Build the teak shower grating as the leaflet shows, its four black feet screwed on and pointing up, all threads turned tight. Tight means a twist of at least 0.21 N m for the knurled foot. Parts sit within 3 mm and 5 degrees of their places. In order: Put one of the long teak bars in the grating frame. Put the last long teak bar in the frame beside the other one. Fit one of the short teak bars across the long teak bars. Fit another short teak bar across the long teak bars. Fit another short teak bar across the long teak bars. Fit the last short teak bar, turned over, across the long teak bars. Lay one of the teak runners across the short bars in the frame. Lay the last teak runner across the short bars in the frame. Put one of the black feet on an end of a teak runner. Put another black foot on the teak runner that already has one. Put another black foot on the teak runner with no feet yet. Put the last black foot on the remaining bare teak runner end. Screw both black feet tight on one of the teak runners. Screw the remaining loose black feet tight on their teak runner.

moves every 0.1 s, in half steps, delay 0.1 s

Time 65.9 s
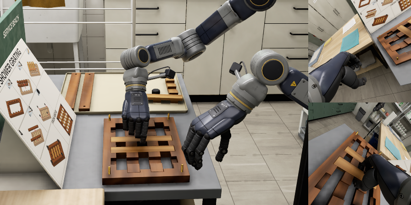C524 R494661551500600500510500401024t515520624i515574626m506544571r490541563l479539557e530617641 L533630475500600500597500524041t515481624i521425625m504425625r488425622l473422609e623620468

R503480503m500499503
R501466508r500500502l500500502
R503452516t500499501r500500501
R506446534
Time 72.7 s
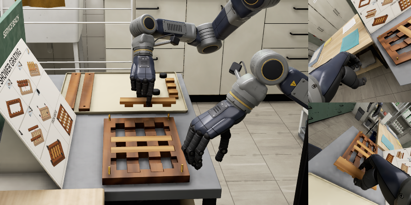C524 R496648586500600501508501400016t515525624i515567625m507545562r490543556l478541551e544617662 L533630475500600500597500524041t515481624i521425625m504425625r488425622l473422609e623620468

R486508410499496503500
R487514429498496501500
R490520446
R494522466
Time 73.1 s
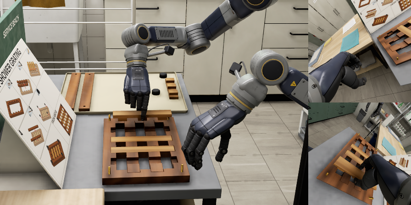C524 R493651569500600501511501401016t515525624i515567625m507545562r490543556l478541551e535616652 L533630475500600500597500524041t515481624i521425625m504425625r488425622l473422609e623620468

R499522481501498502500
R501518493
R501512497
R502504499498502501500
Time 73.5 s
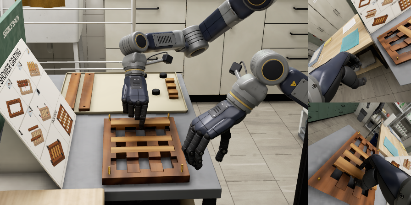C524 R492656566499600501512501401016t515525624i515567625m507545562r490543556l478541551e534617650 L533630475500600500597500524041t515481624i521425625m504425625r488425622l473422609e623620468

hold
hold
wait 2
R501500502
R501502502t500509498
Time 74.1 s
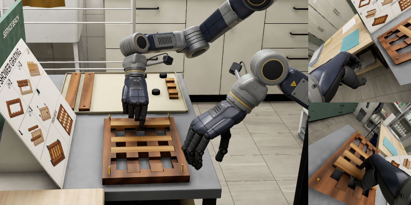C524 R492656566499600501511501401016t515525624i515567625m507545562r490543556l478541551e535617650 L533630475500600500597500524041t515481624i521425625m504425625r488425622l473422609e623620468

R503508501
R503512501
R502510504
R502508504
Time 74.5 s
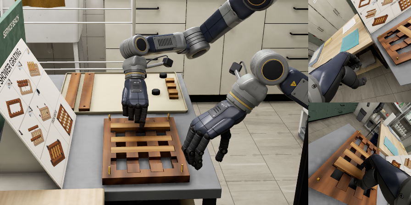C524 R492658566499600501511501401016t515525624i515567625m507545562r490543556l478541551e535618650 L533630475500600500597500524041t515481624i521425625m504425625r488425622l473422609e623620468

R503508501
R503508501
R503508501
R501506502
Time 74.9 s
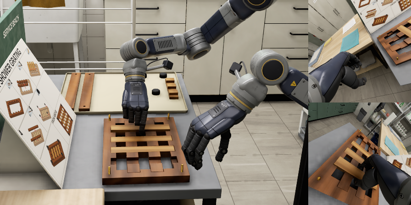C524 R492660566499600501512501401016t515525624i515567625m507545562r490543556l478541551e536619649 L533630475500600500597500524041t515481624i521425625m504425625r488425622l473422609e623620468

hold
hold
R503498501500498500500
hold
hold
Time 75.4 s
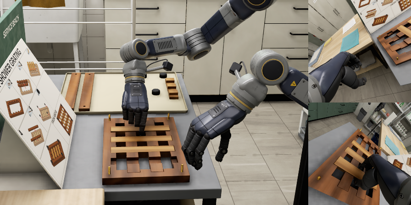C524 R492661566499600501512501401016t515525624i515567625m507545562r490543556l478541551e536619649 L533630475500600500597500524041t515481624i521425625m504425625r488425622l473422609e623620468

R500502500
R501506502t500506499i501493499
Rt500502500i501498500
Rt500499500i500501500
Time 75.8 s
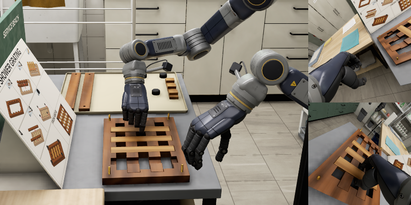C524 R492661566499600501512501401017t515525624i515567626m507545562r490543556l478541551e536619649 L533630475500600500597500524041t515481624i521425625m504425625r488425622l473422609e623620468

Rt500498500i500502500
Rt500497500i500503500
Rt500496500i500504500
Rt500497500i500504500m500499505r500498504l500499502
Rm500498507l501498505
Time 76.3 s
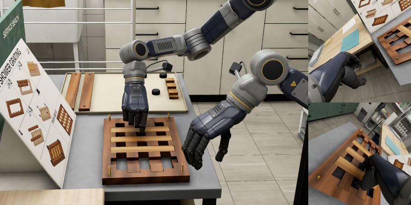C524 R492661566499600501512501401023t515520624i515572626m507545563r490543556l478541551e536619649 L533630475500600500597500524041t515481624i521425625m504425625r488425622l473422609e623620468

Rm500499508r500498507l500499504
Rm500500506r500500504
R502498499m500500504r500500503l500500502
R502490499m500500503r500500502
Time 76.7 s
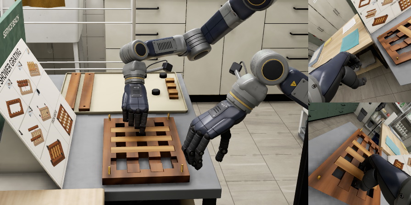C524 R492661566499600501512501401024t515520624i515574626m507544572r490541563l478540556e536619649 L533630475500600500597500524041t515481624i521425625m504425625r488425622l473422609e623620468

R501480502r500500502l501500502e490488507
R501464502r500500502
R503452501l500500502
R503446501r500499501l500500501
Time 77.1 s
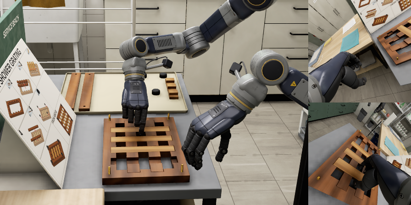C524 R492656566499600501512501401024t515519624i515574626m507543574r490541565l478540558e534616650 L533630475500600500597500524041t515481624i521425625m504425625r488425622l473422609e623620468

R503448501r500499501
R501460502l501499501
R501474502
R503488501
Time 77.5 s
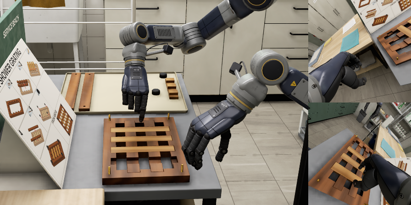C524 R492646566499600501512501401024t515519624i515574626m507543574r490540566l479539560e531613651 L533630475500600500597500524041t515481624i521425625m504425625r488425622l473422609e623620468

R503496501
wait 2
Rt500499500i500502500m499500501
Rt500492501i501510501m499501511
Rt500481501i503520501m498512532
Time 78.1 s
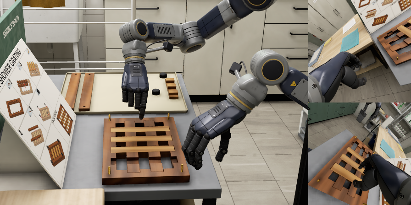C524 R492645566499600501512501401028t514517625i515578626m506543578r490540566l479539560e531613651 L533630475500600500597500524041t515481624i521425625m504425625r488425622l473422609e623620468

Rt500474499i507525499m499541546
Rt501477498i506520498m500554537
Ri505511498m502547516
Rm502526502
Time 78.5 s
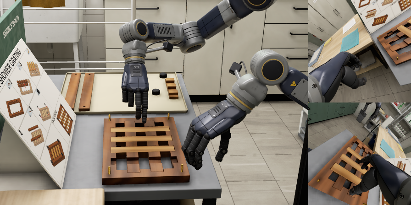C524 R492645566499600501512501401096t515489623i522605625m505595626r490540566l479539560e531613651 L533630475500600500597500524041t515481624i521425625m504425625r488425622l473422609e623620468

Rm501511499
Ri501501500
hold
R502498506500502500500t500510501i500492501m500494500
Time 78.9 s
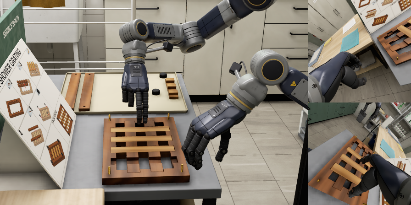C524 R492645566499600501512501401096t515488623i524605624m506606625r490540566l479539560e531613651 L533630475500600500597500524041t515481624i521425625m504425625r488425622l473422609e623620468

R505500513500508500500t500516501i500487501m500488500
R511500526500516500500t500515501m500488500
R518500547500528500500t499512500i500494498m500488500e544518538
R522500562500538500500t499513500i500492499m500488500e563526547
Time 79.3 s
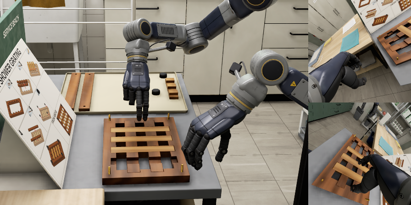C524 R494646572500600501500501400071t515505625i524591626m506592625r490540566l479539560e537616656 L533630475500600500597500524041t515481624i521425625m504425625r488425622l473422609e623620468

R525500570500542500500t500513500i500489500m500488500e576532542
R525500570500544500500t500505500i500488500m500488500e582532535
R525500570500544500500t500503500i500490500m500495500
R525500570500544500500t500502500i500495500m500495500
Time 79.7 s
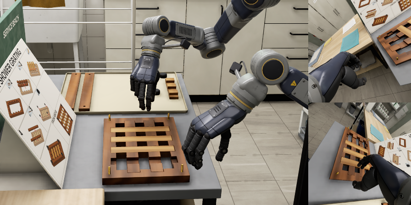C524 R499646587499600500467500406047t515516625i523578625m506578625r490540566l479539560e556623663 L533630475500600500597500524041t515481624i521425625m504425625r488425622l473422609e623620468

R526500572500544500500i500497500m500497500
R526500572500544500500
R526500572502544499500
R523500570501544497500t500503500i500498500m500498500e580518488
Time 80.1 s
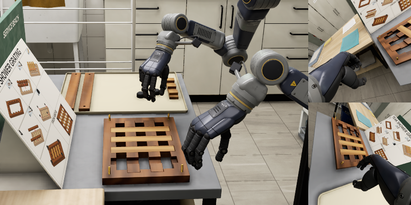C524 R505646602499600500437500422042t515518625i523575625m506575625r490540566l479539560e576630662 L533630475500600500597500524041t515481624i521425625m504425625r488425622l473422609e623620468

R523500570499544498500t500501500i501500500m500499500e577510487
R522500567500540500500e564478529
R516500548503528501500i500501500m500501500e533422599
R512502534502520499500e507386625
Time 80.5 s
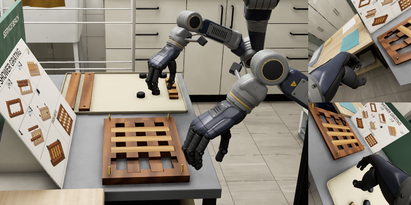C524 R509646615499600501418500443041t515519625i524575625m506574625r490540566l479539560e590624670 L533630475500600500597500524041t515481624i521425625m504425625r488425622l473422609e623620468

R512502528499516498500e499394596
R510500524497514499500e503414564
R510498524500514500500e503422549
R513498531500520500500e502400551
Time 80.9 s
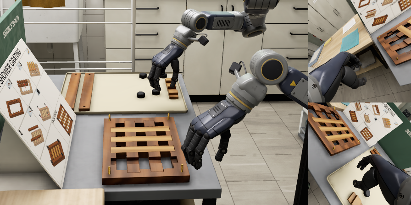C524 R511646621500600501412500453041t515519625i524575625m506575625r490540566l479539560e590603687 L533630475500600500597500524041t515481624i521425625m504425625r488425622l473422609e623620468

R518500549500530500500e501364554
R523502560500538500500e499350544
R525504563498540501500e498356525
R523508560498536501500e498386510
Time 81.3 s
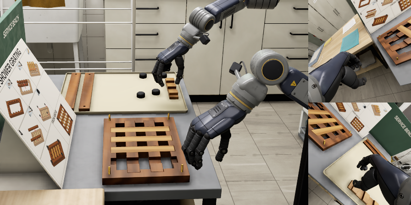C524 R515647633500600500403500477041t515519625i524575625m506575625r490540566l479539560e590573696 L533630475500600500597500524041t515481624i521425625m504425625r488425622l473422609e623620468

R518516547500526500500e496434502
R511522532500516500500e495474498
R508520518500508500500e493490499
R506516508e494498500
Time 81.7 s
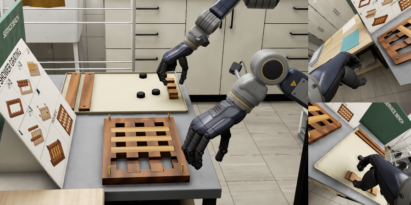C524 R518651641500600500400500491041t515519625i524575625m506575625r490540566l479539560e590563696 L533630475500600500597500524041t515481624i521425625m504425625r488425622l473422609e623620468

Re498502501
hold
hold
R501506502t500502500i500499500m500499500
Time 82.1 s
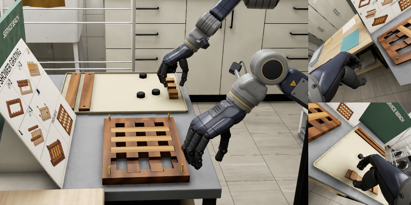C524 R518652641500600500400500491041t515519625i524575625m506575625r490540566l479539560e590564696 L533630475500600500597500524041t515481624i521425625m504425625r488425622l473422609e623620468

R500512500t500507499i500497499m500497499r500500499l500500499e487506499
R500520500t500503500i500499500m500499500e483508501
R500526500t500499500i500499500m500499500r500501500l500501500e487518501
R500526500l500500501
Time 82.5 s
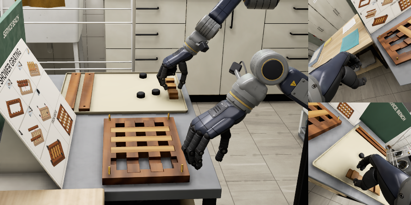C524 R517656641500600500400500491036t515522624i524573625m506573625r490540566l479539559e587566696 L533630475500600500597500524041t515481624i521425625m504425625r488425622l473422609e623620468

R502522499r500500501
R503516501
R503510501t500504500i500497500m500496500
R504504500t500505500i500496500m500495500
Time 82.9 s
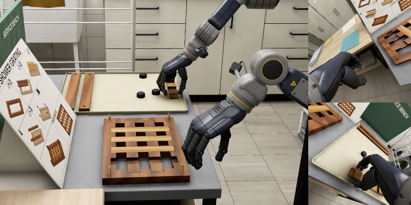C524 R517660641500600500400500491036t515521624i524572625m506572625r490540567l478539560e588570696 L533630475500600500597500524041t515481624i521425625m504425625r488425622l473422609e623620468

Rt500505500i500496500m500495500
Rt500504500i500496500m500495500
R503496501t500499500i500496500m500501500
R503492501t500503499i500499500m500499499r500500499l501500499
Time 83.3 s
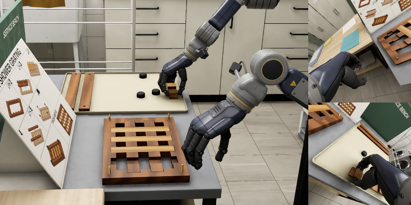C524 R518660641500600500400500491030t515523625i524568625m506568626r490540567l478539560e588570696 L533630475500600500597500524041t515481624i521425625m504425625r488425622l473422609e623620468

R502484499t501509498i500499499m500497498r500500498l501501498
R502468499t501514497i499497499m500494498r500500497l501500497
R503452501i499495499r500500497l501500497
R503448501t501511498r500500497
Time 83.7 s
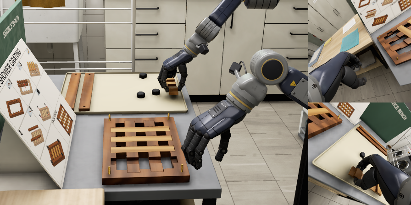C524 R518654641500600500400500491028t515526624i524569625m506568625r490540564l479539557e588564696 L533630475500600500597500524041t515481624i521425625m504425625r488425622l473422609e623620468

R504456498r500500497l500500497
R503474497r500500497
R502490499r500500497l500500498
Rr500501497l500501498
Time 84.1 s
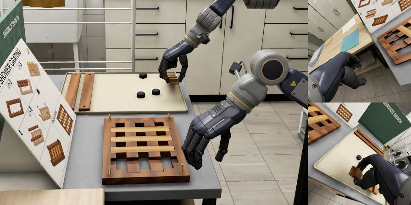C524 R518648641500600500400500491028t515526624i524568625m506568625r490540560l479539554e587557696 L533630475500600500597500524041t515481624i521425625m504425625r488425622l473422609e623620468

hold
hold
Rr500501498l500501499 Lt500503501i500495501m500504498r500501500
Lt500513502i498485502m500517488r500514494l501507500
Lt500523501i496476500m501529468r501529477l504526491
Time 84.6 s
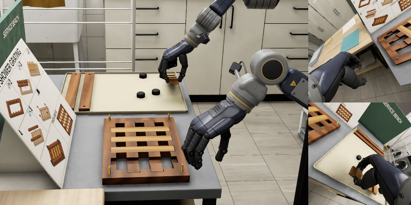C524 R518648641500600500400500491028t515526624i524568625m506568625r490541557l478541552e587557696 L533630475500600500597500524043t515484625i521422626m504429624r488426621l473423609e623620468

Rr499501499l500501499 Lt500525498i495476497m502524459r502532458l506536473
Lt500518497m502511466r503518456l505529458
Lm501502486r501505471l502511463
Lt500503499m500501494l501501482
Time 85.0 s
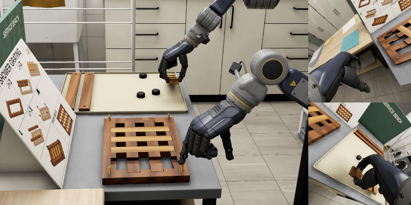C524 R518648641500600500400500491028t515526624i524568625m506568625r490542556l478542551e587557696 L533630475500600500597500524070t515511624i516395624m506456579r490460574l479462573e623620468

Lm500500496r500500496l500499493
Lr500500498l500499497
Re504506500 Ll500500498
Re513516501
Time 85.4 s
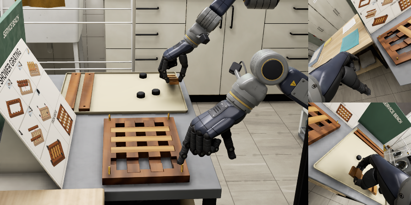C524 R518648641500600500400500491028t515526624i524568625m506568625r490542556l478542551e588557696 L533630475500600500597500524071t515512623i516395624m506456574r490460566l478461560e623620468

R502496499e513516501 L503498501t500491501i500504501
R501486497497502499500e497484499 L503496503505500502500t500484501i500511501
R498474490493500499500e481450495 L503494507513500505500t500485501i500512501
R491462469484498498500e470438491 L504494514525500507500t500487500i500513500
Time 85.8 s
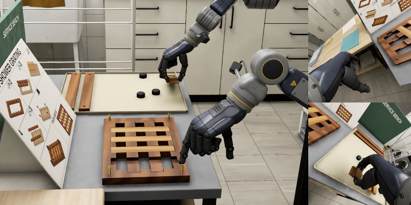C524 R518646640501600499400500491028t515526624i524568625m506568625r490542556l478542551e587554695 L533630476499600503597500524055t515500624i516403625m506456574r490460566l479461560e623621469

R485454450472498496500e474450489 L505492517534502508500t499488500i499513500
R479454435463498494500e475474493 L506490519539500510500t500493500i500512500
R475458426457496492500e471492497 L506488524541500511500t500495500i500505500e507528538
R474462422456496493500e462500499 L506488526541500511500t500497500i500503500
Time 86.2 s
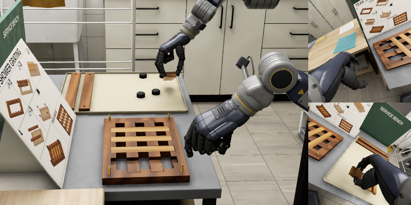C524 R514637627504597476401502489028t515526624i524568625m506568625r490542556l478542551e581547694 L533628481493596528597500524035t515488624i515419625m506456574r490460566l479461560e625626475

R474464422456498493500e458512498 L506490526543500510500t501485498i501514498m500500498r500500498l501499498
R475464421456498493500e456514499 L506492524543500510500t500497500i500505500m500501500r500500499l500500499
R475464421454498493500e460534502 L506492524541500511500t500503500i500497500m500500501r500500501
R475464420454498493500t500510498r500501500 L506492524541500511500r500500501l500500501
